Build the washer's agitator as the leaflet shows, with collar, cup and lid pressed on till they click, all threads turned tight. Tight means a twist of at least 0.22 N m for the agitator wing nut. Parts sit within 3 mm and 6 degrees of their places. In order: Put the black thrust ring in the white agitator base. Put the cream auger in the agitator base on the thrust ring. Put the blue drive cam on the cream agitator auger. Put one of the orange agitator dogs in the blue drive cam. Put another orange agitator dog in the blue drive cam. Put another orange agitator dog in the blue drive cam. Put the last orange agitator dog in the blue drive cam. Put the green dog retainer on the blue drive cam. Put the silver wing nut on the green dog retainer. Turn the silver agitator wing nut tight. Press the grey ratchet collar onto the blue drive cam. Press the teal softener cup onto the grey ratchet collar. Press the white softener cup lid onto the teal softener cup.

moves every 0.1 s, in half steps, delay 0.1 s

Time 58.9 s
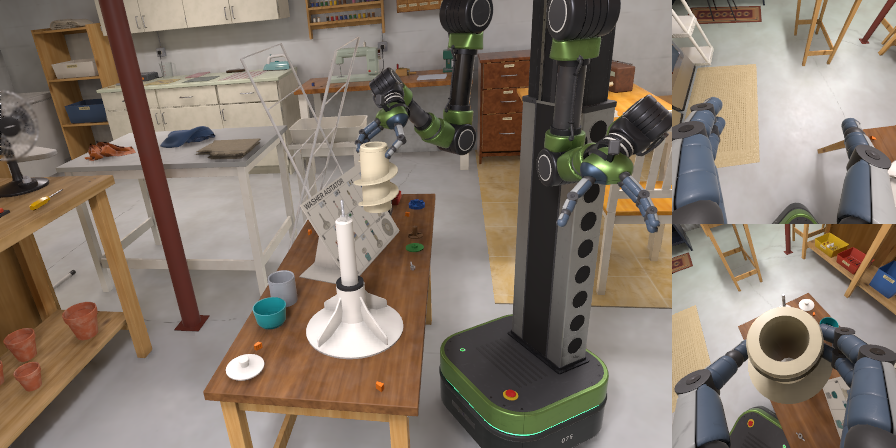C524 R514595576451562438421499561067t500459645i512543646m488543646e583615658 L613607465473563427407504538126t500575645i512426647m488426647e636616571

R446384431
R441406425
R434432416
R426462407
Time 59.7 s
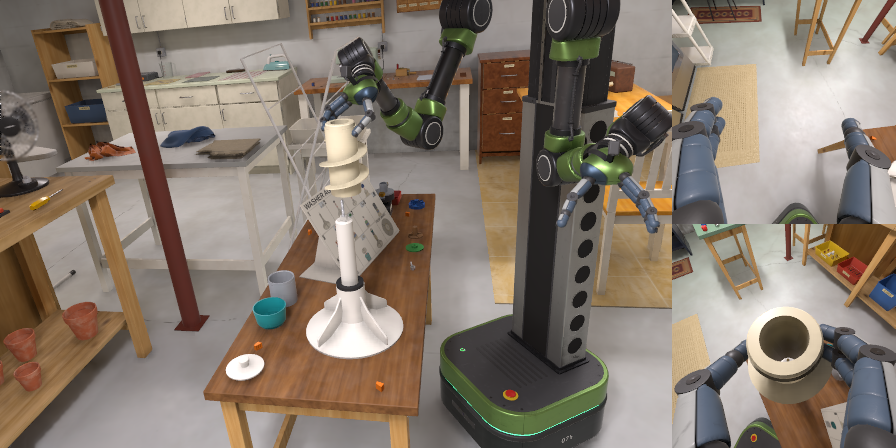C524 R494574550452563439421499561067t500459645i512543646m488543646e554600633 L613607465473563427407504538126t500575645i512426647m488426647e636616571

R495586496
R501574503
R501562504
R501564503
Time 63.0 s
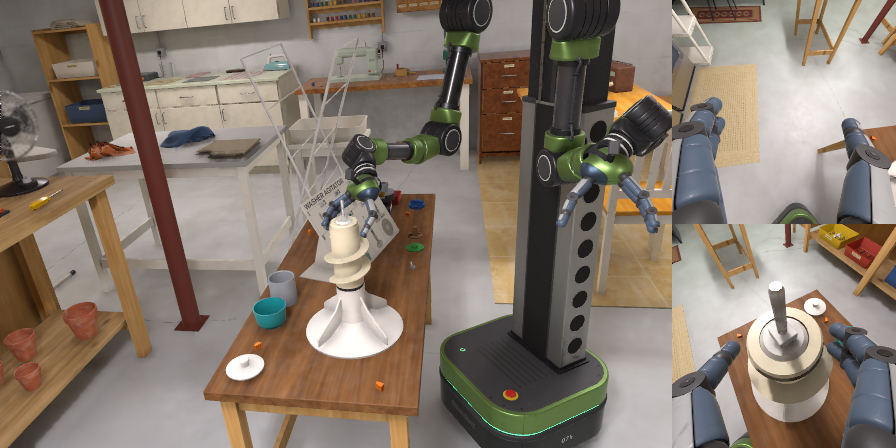C524 R492635547452563439421499561098t500442645i512557647m488556647e571611646 L613607465473563427407504538126t500575645i512426647m488426647e636616571

R541448552
R537454547
R525470532
hold
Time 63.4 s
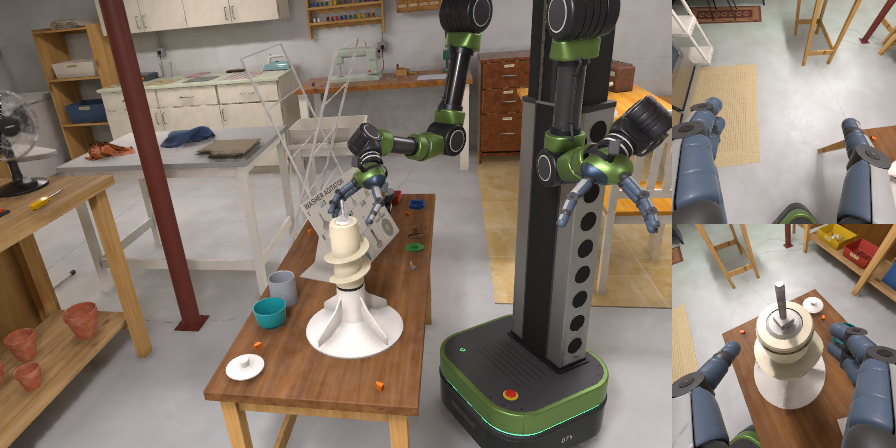C524 R497628554452562439421499561097t500442645i512557647m488556647e576613651 L613607465473563427407504538126t500575645i512426647m488426647e636616571

hold
hold
hold
hold
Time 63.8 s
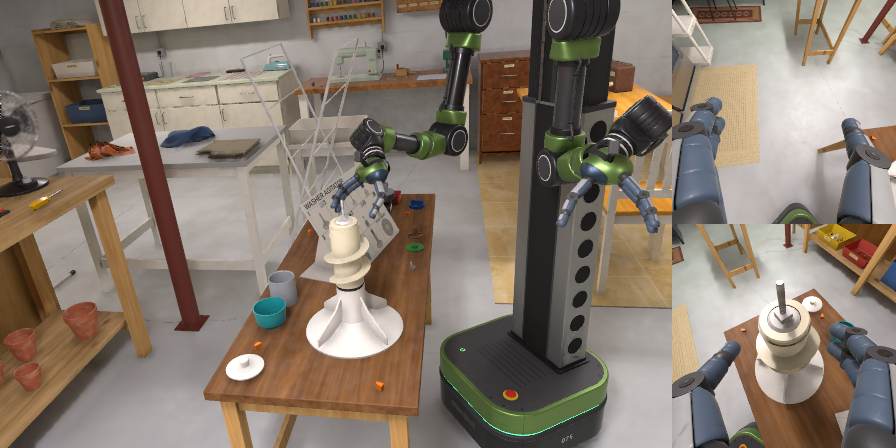C524 R498627555452563439421499561097t500442645i512557647m488556647e577614652 L613607465473563427407504538126t500575645i512426647m488426647e636616571

R529502527504504501500t500506501i500496500m500496500
R551508549507508504500
R553508550t500505500
Rt500499500i500501500m500501500
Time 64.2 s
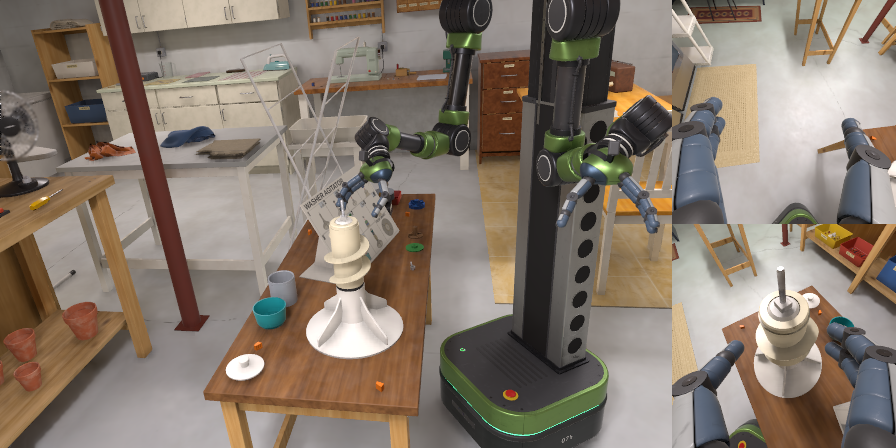C524 R502628559450563441422497563090t500447646i512554647m488553647e580614654 L613607465473563427408504538126t500575645i512426647m488426647e636616571

Rt500509500i500493500m500493500
Rt500501500i500498500m500498500
Rt500510500i500493500m500493500
R501500503t500497500i500501500m500501500
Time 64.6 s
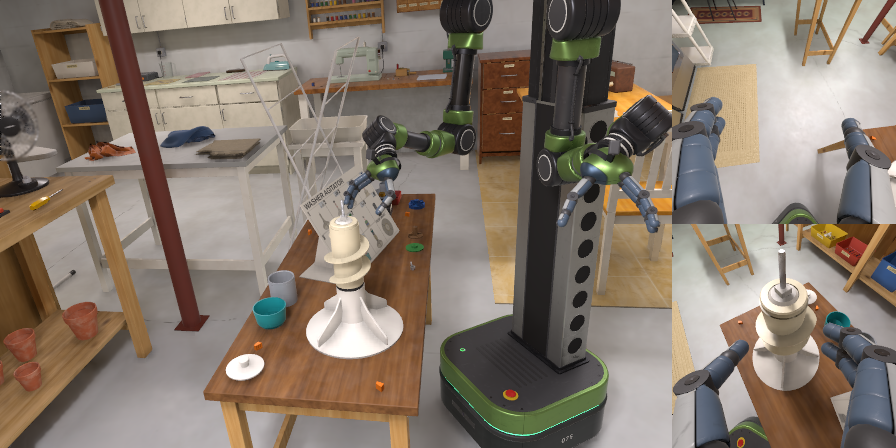C524 R505628562448563442423495564082t500451646i512550647m488550647e585615658 L613607465473563427407504538126t500575645i512426647m488426647e636616571

hold
hold
R503498503
R503498503
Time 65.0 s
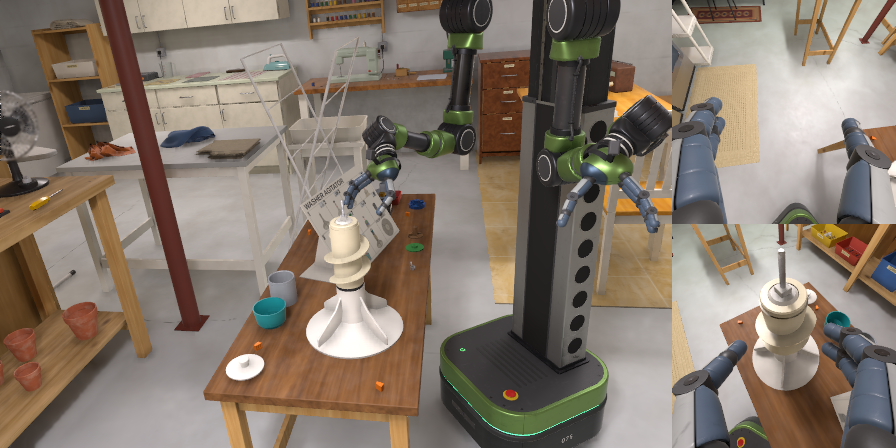C524 R505628562448563442423495564084t500449646i512551647m488550647e585615658 L613607465473563427407504538126t500575645i512426647m488426647e636616571

hold
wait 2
B498496495
B493489486
B488480476
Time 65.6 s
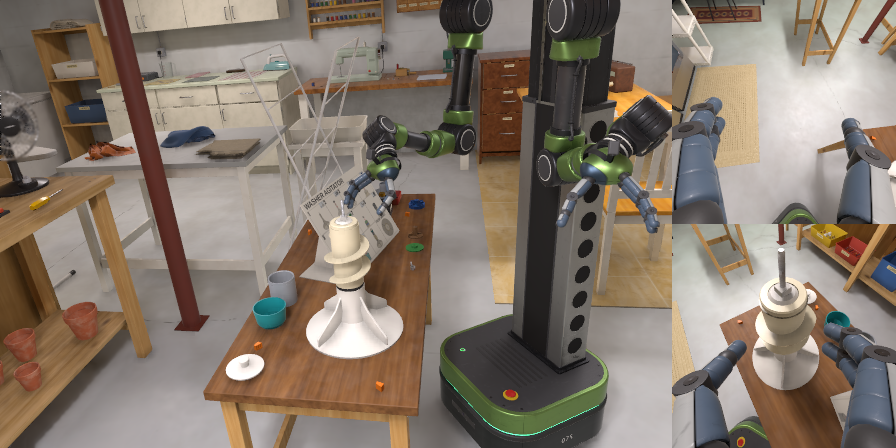C524 R505628563448564443423495564085t500449646i512551647m488550647e585615659 L613607465473563428408504538126t500575645i512426647m488426647e636616572

B483472467
B478465457
B473459449
B469453441
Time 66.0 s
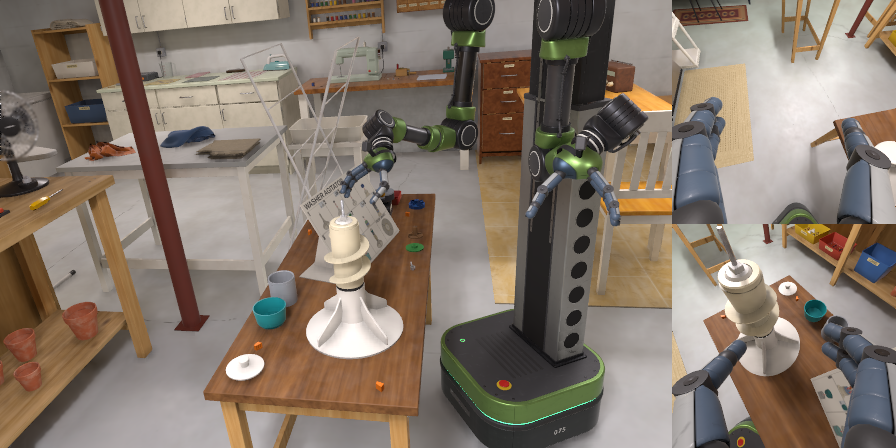C524 R503628588443564448430495571085t500449646i512551647m488550647e591615676 L601607480466563430412504547126t500575645i512426647m488426647e633616585

B466449435
B463445430
B461443427
B459441425
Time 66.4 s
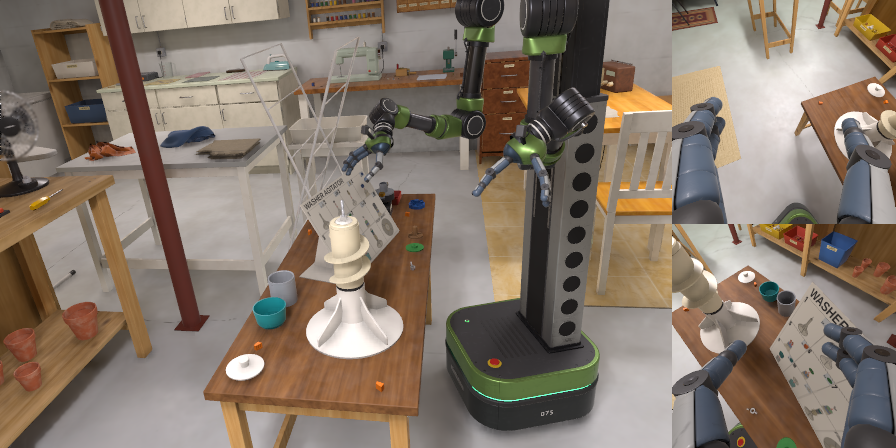C524 R504628637435564459444495582085t500449646i512551647m488550647e607615707 L581607513454563438422504562126t500575645i512426647m488426647e632616610

B459440424
B460440425
B461442427
B463445430
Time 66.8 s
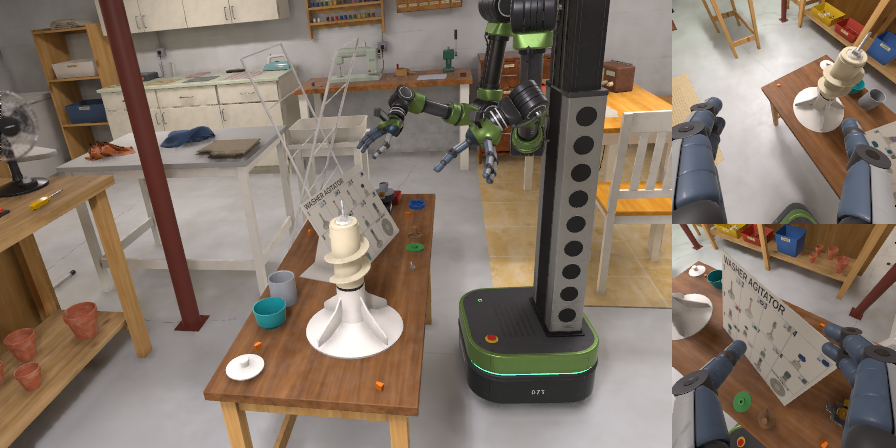C524 R518628694427563474463495593085t500449646i512551647m488550647e634615740 L566607557442563449437504577126t500575645i512426647m488426647e637616640

B465449435
B469454441
B473459449
B478466457
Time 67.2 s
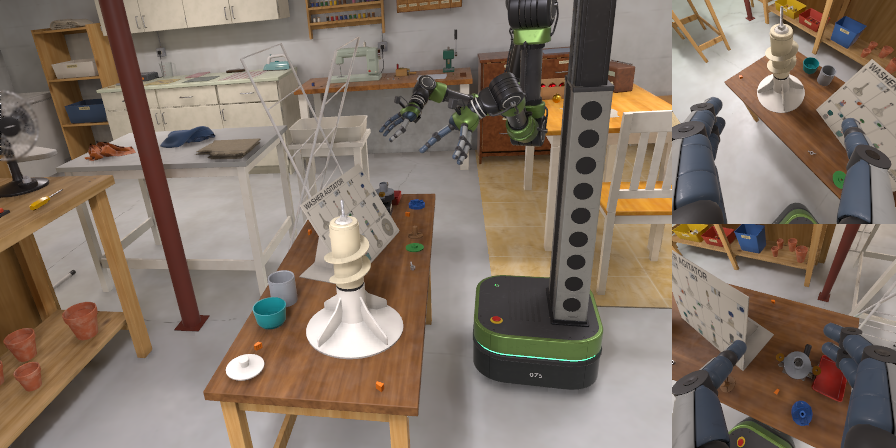C524 R540628741424563488481496598085t500449646i512551647m488550647e662615763 L561606597433563461453504588126t500575645i512426647m488426647e646616664

B483473466
B488481475
B493488486
hold
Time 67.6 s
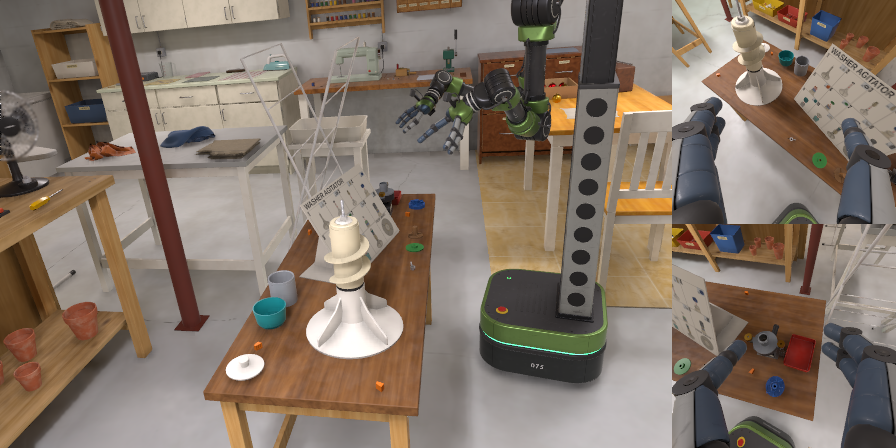C524 R556628764423563496492496600085t500449646i512551647m488550647e679615774 L562606619429563468462504592126t500575645i512426647m488426647e653616677

hold
hold
hold
hold
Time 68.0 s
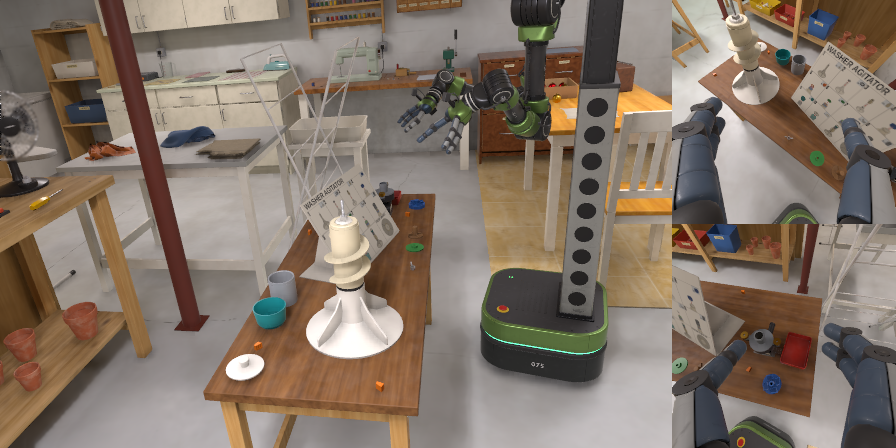C524 R556628765423564497493495600085t500449646i512551647m488550647e681615774 L561607620429563469463504593126t500575645i512426647m488426647e654616678

hold
R509536486
R514576473502500501500
R519612464504502499500
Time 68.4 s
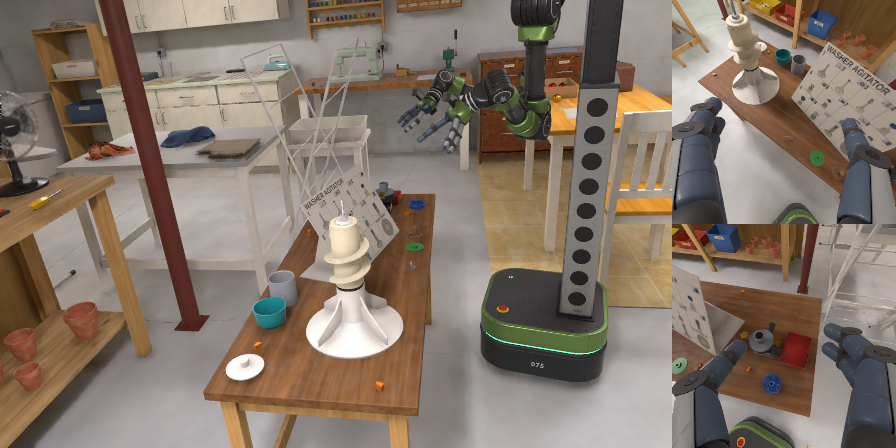C524 R557629765423563497493495600085t500449646i512551647m488550647e681615774 L561607620429563469463504593126t500575645i512426647m488426647e654616678

R524624466
R527630471504504499500
R528632474504504501500
R530632474504504501500
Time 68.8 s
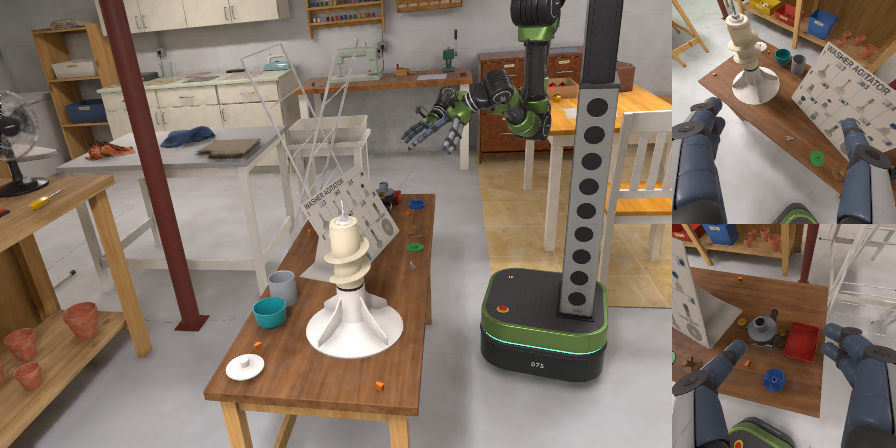C524 R560647760423564499494493600085t500449646i512551647m488550647e687616773 L561607620429563469463504593126t500575645i512426647m488426647e654616678

R528632474504504501500
R528632474504504499500
R527630476504504499500
R527624476504504499500
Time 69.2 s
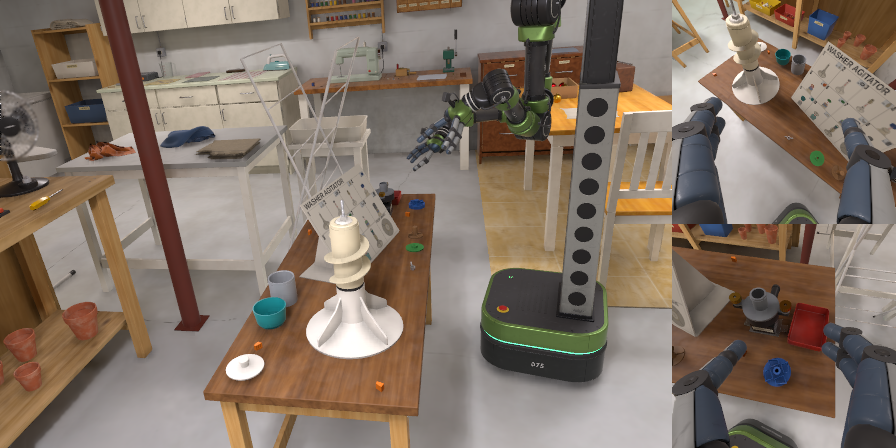C524 R563668756423563502496491600085t500449646i512551647m488550647e691616773 L561607620429563469463504593126t500575645i512426647m488426647e654616678

R527616477504504499500
R521594482
R517572487
R511542493500502500500
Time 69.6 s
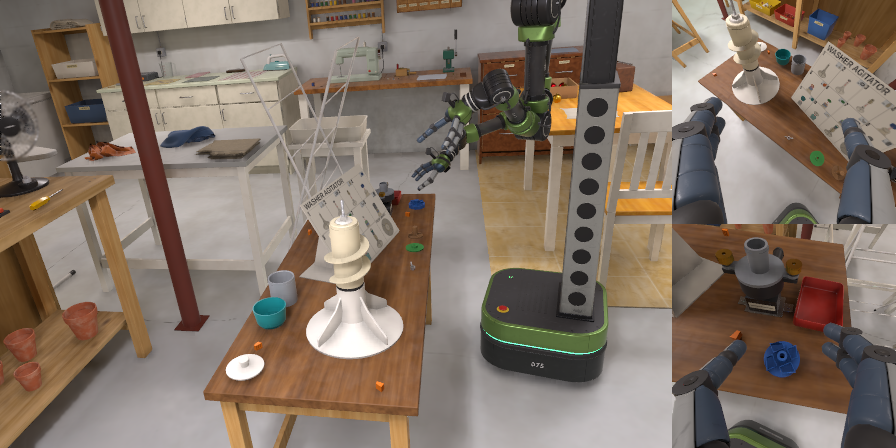C524 R567687752423564506498489599085t500449646i512551647m488550647e689616773 L561607620429563469463504593126t500575645i512426647m488426647e654616678

hold
hold
hold
hold
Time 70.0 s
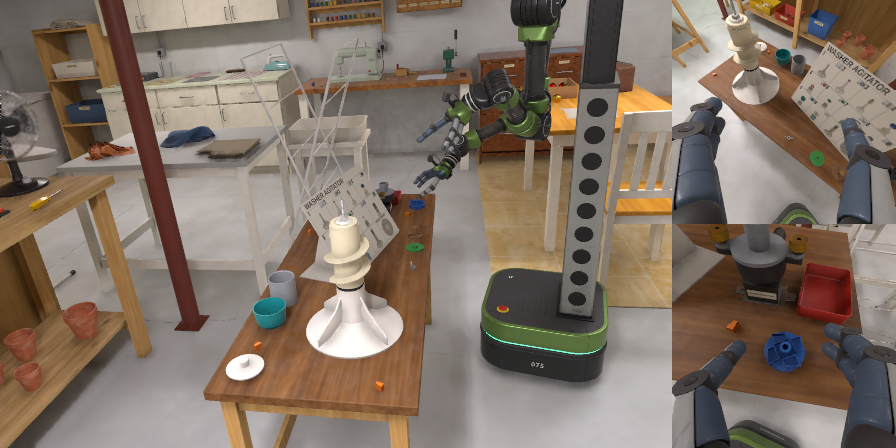C524 R568692751423564506499489599085t500449646i512551647m488550647e688616772 L561607620429563469463504593126t500575645i512426647m488426647e654616678

hold
hold
R500498500
R497498501
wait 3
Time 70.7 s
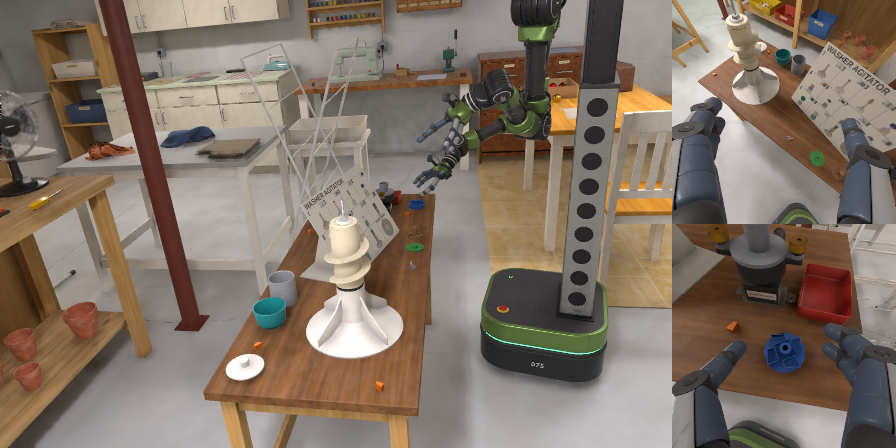C524 R568692751423564506499489599085t500449646i512551647m488550647e688616772 L561607620429563469463504593126t500575645i512426647m488426647e654616678

hold
R490524505
R478548507
R476568509
R484570505
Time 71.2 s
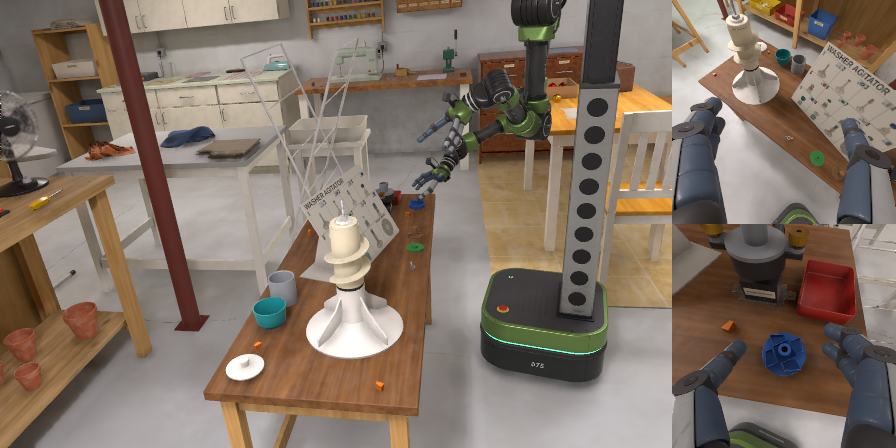C524 R566696752423564506499489599085t500449646i512551647m488550647e685616772 L561607620429563469463504593126t500575645i512426647m488426647e654616678

R494562504
R499548502
hold
R504514501
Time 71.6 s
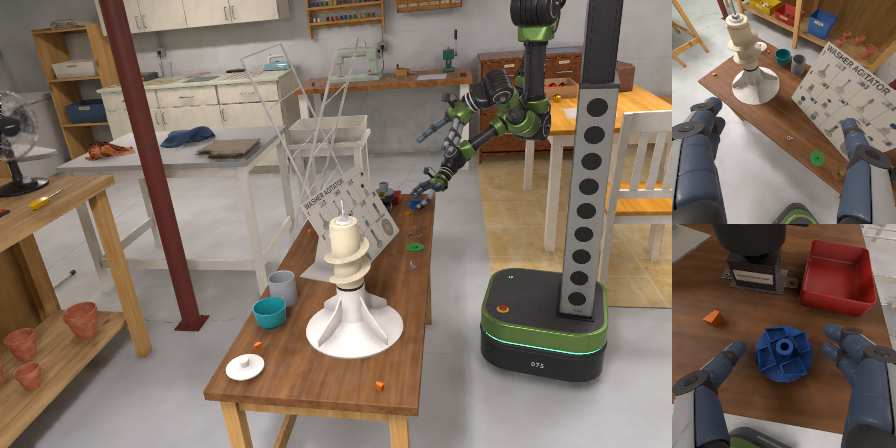C524 R564706753423563506499489599085t500449646i512551647m488550647e675614772 L561607620429563469463504593126t500575645i512426647m488426647e654616678

R502504501
hold
hold
hold
